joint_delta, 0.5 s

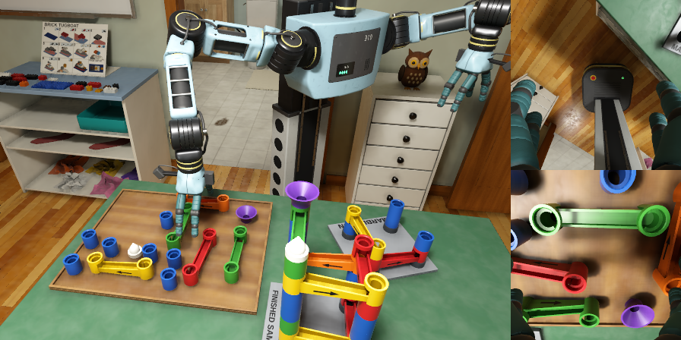R joints 58 119 -89 102 -79 59 19, 222 -607 87, 1 1 -100, -77 63 -1, 112, tips 19 -82 121, 19 82 121, -19 82 121, -19 -82 121. L joints 111 36 -91 105 -71 97 -20, 423 102 305, 0 0 -100, 0 -100 0, 112, tips 19 66 131, 19 -66 131, -19 -66 131, -19 66 131. Torso joints 689. Base. Camera 867 -847 661, -70 45 -55, 54 84 1

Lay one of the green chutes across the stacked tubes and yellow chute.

R514500441429526475421500t500500500i500500500m500501500r500501500 L500500500500499500500500 B500500500
